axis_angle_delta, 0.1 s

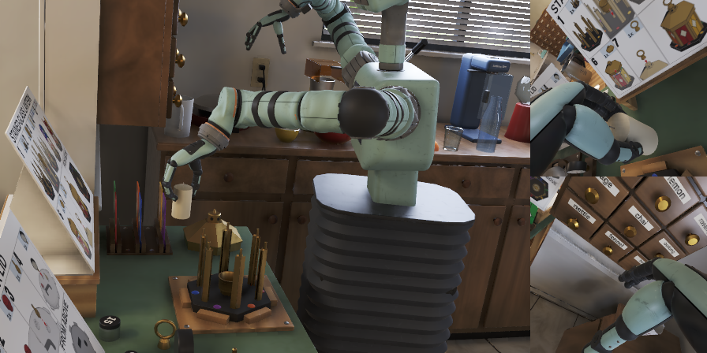R 346 -226 448, 0 0 -100, 100 0 0, 81, tips 13 -10 103, 18 89 104, 3 90 105. L 481 398 213, 1 1 -100, -81 -59 -2, 31, tips 14 -15 105, 17 -59 105, 3 -58 105. Base. Camera 340 1622 649, -2 -95 -30, -99 -2 11

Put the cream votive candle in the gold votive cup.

right position: 0.0 0.0 0.0; thumb: 0.0 0.0 0.0; index: 0.0 0.0 0.0
left position: -4.8 1.8 1.5; rotation: -0.02 0.09 -1.00 6.0; gripper: 1.6; thumb: 0.1 -1.8 -0.4; index: 0.0 0.8 -0.2; middle: 0.0 0.7 -0.3
base: 0.0 0.0 0.0
